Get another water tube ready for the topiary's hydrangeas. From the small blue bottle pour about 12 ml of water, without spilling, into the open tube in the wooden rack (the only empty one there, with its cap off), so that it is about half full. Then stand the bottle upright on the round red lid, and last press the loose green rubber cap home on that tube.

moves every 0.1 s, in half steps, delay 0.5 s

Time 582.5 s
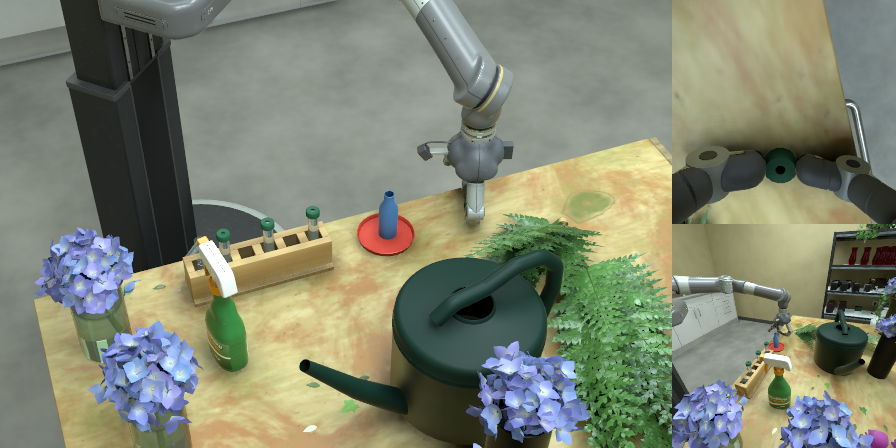C545 R560841604500600500500500600019t500476657i530617664m500518659r470620661e514756690

R500472500
R498456500500498500500
R495434497500496500500
R486420488500494500500
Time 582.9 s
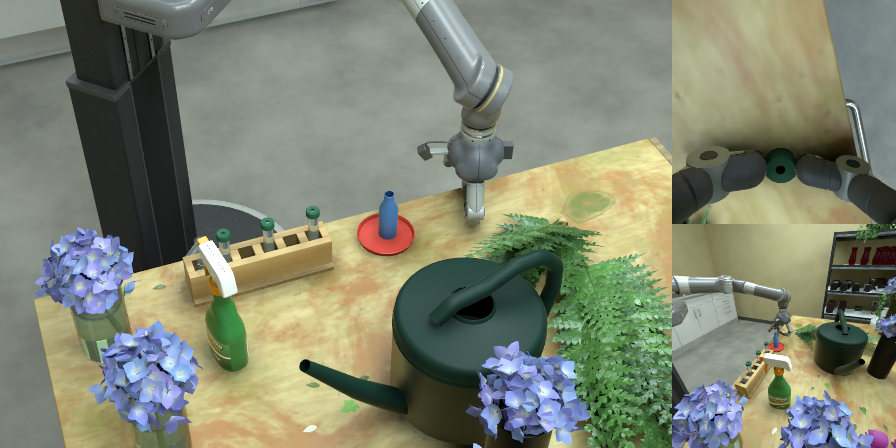C545 R560840604500600500500500600019t500476657i530616664m500518659r470611667e514756690

R472412479500492500500e498448493
R459418467500490500500e495450486
R444432453501490502500e491450471
R432446444501488502500e489454460
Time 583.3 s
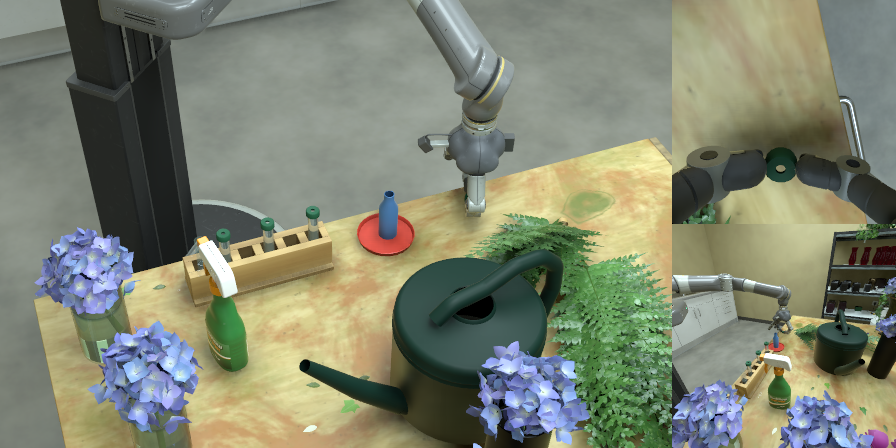C545 R560834604500600500499500600019t500476658i530616664m500518659r470608669e514752691

R424458440502488500500e487460460
R419466445502488500500e487466462
R414472450502488500500e486470464
R413476452502488500500
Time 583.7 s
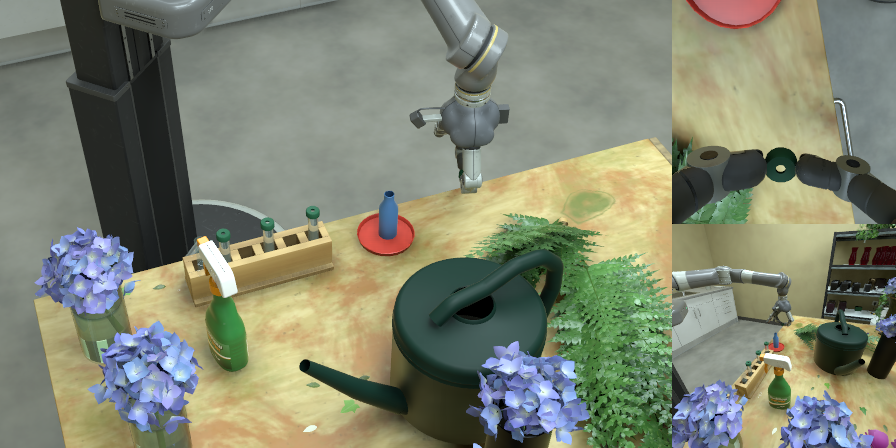C545 R552814598501600500492500600019t500476658i530616664m500518659r470608669e513738688

R408480454501488502500
R405484458500490502500
R404488462500490500500
R403492466502490500500
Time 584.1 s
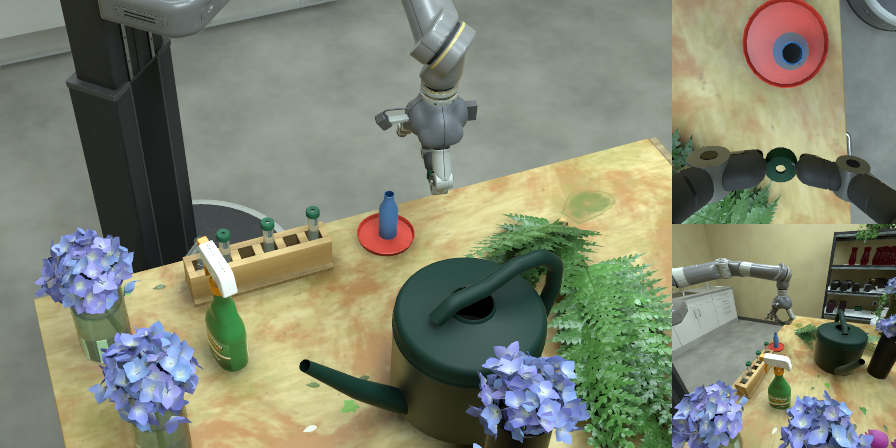C545 R535805586500600501482499598019t500476658i530616664m500518659r470608669e510729679

R403496468501490502500
R401500469501490502500
R400500473501490502500
R399500475501492502500
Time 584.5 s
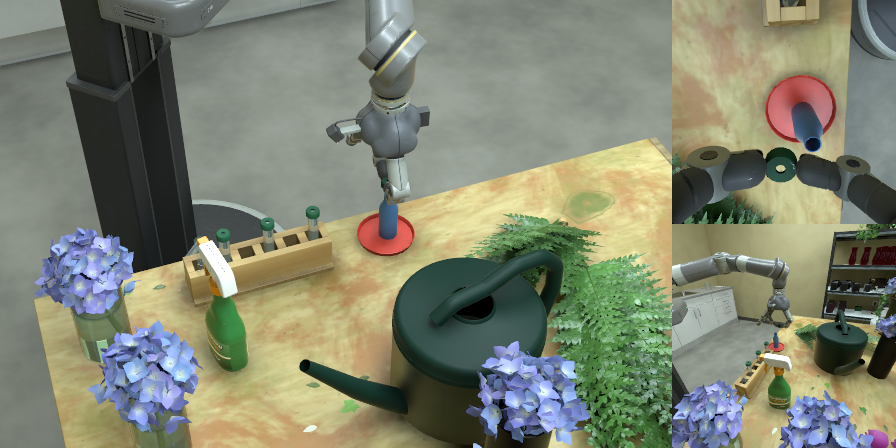C545 R514801575500600502473498596019t500476658i530616664m500518659r470608669e506722671

R399498477500492500500
R402500478500492500500e473492458
R407504477501494502500e473498458
R417508477501496502500e473498460
